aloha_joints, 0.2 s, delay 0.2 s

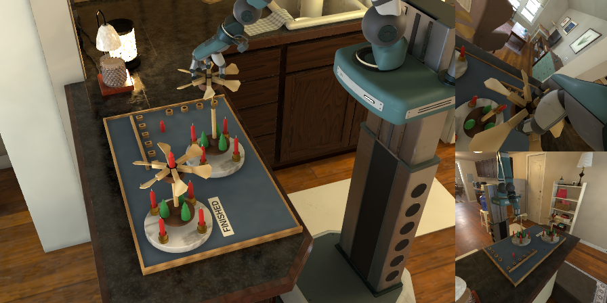R joints 28 18 130 -4 0, 484 -211 1189, -1 0 -100, 88 -47 -1, 36, tips 15 11 124, 15 78 125, 6 45 62. Torso joints 882. Base. Camera 955 994 2008, -31 -70 -65, -91 41 -1
[0.494, 0.310, 2.265, -0.074, -0.005, 0.37, 0.015, 0.011, 0.124, 0.015, 0.078, 0.125, 0.006, 0.045, 0.062, 0.882, 0.000, 0.000, 0.000]

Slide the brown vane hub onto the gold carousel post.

[0.402, 0.267, 2.311, -0.074, 0.001, 0.22, 0.016, 0.038, 0.120, 0.018, 0.051, 0.119, 0.006, 0.045, 0.062, 0.882, 0.000, 0.000, 0.000]
